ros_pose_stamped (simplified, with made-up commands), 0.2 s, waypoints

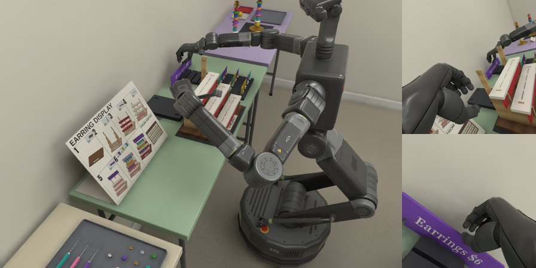R 756 -263 94, 38 0 -92, 92 10 38, 7, tips 15 38 123, 21 59 124, 4 61 125, -12 61 122, -27 63 109. L 457 309 290, 17 -52 -83, -59 62 -52, 30, tips 15 -25 125, 21 -70 126, 4 -69 125, -13 -70 121, -28 -72 109. Base. Camera 32 1216 977, 29 -70 -66, -92 -38 0
right_pose: {position: {x: 0.7560, y: -0.2625, z: 0.0944}, orientation: {x: 0.658, y: 0.728, z: 0.132, w: 0.142}}
right_gripper: {position: 0.0069}
right_thumb: {thumb_x: 0.0155, thumb_y: 0.0380, thumb_z: 0.1232}
right_index: {index_x: 0.0210, index_y: 0.0592, index_z: 0.1245}
right_middle: {middle_x: 0.0040, middle_y: 0.0606, middle_z: 0.1250}
right_ring: {ring_x: -0.0124, ring_y: 0.0612, ring_z: 0.1217}
right_little: {little_x: -0.0274, little_y: 0.0632, little_z: 0.1092}
left_pose: {position: {x: 0.4568, y: 0.3093, z: 0.2898}, orientation: {x: 0.324, y: -0.901, z: 0.289, w: 0.007}}
left_gripper: {position: 0.0300}
left_thumb: {thumb_x: 0.0149, thumb_y: -0.0246, thumb_z: 0.1245}
left_index: {index_x: 0.0209, index_y: -0.0697, index_z: 0.1256}
left_middle: {middle_x: 0.0036, middle_y: -0.0695, middle_z: 0.1252}
left_ring: {ring_x: -0.0130, ring_y: -0.0702, ring_z: 0.1215}
left_little: {little_x: -0.0275, little_y: -0.0717, little_z: 0.1092}
base: {forward: 0.0000, left: 0.0000, turn_left: 0.000}

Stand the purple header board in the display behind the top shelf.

right_pose: {position: {x: 0.7561, y: -0.2624, z: 0.0940}, orientation: {x: 0.658, y: 0.728, z: 0.132, w: 0.143}}
right_gripper: {position: 0.0127}
right_thumb: {thumb_x: 0.0148, thumb_y: 0.0325, thumb_z: 0.1245}
right_index: {index_x: 0.0209, index_y: 0.0607, index_z: 0.1252}
right_middle: {middle_x: 0.0039, middle_y: 0.0600, middle_z: 0.1247}
right_ring: {ring_x: -0.0124, ring_y: 0.0619, ring_z: 0.1217}
right_little: {little_x: -0.0270, little_y: 0.0638, little_z: 0.1092}
left_pose: {position: {x: 0.4571, y: 0.3093, z: 0.2893}, orientation: {x: 0.324, y: -0.901, z: 0.289, w: 0.008}}
left_gripper: {position: 0.0308}
left_thumb: {thumb_x: 0.0150, thumb_y: -0.0244, thumb_z: 0.1246}
left_index: {index_x: 0.0209, index_y: -0.0695, index_z: 0.1250}
left_middle: {middle_x: 0.0036, middle_y: -0.0696, middle_z: 0.1252}
left_ring: {ring_x: -0.0130, ring_y: -0.0703, ring_z: 0.1215}
left_little: {little_x: -0.0275, little_y: -0.0715, little_z: 0.1092}
base: {forward: 0.0001, left: 0.0002, turn_left: 0.000}
